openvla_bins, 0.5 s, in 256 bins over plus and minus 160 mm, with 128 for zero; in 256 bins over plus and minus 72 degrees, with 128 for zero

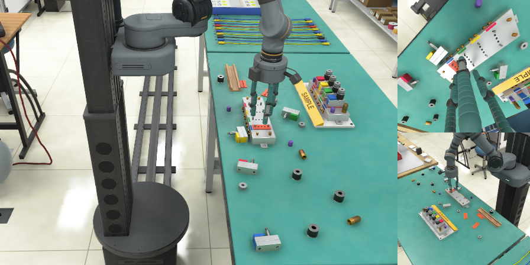R 209 -59 1284, -3 81 58, -10 -58 81, 49. Base. Camera 759, 3 -81 -58

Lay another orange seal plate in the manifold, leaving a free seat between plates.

146 71 199 129 94 103 98 128 128 128
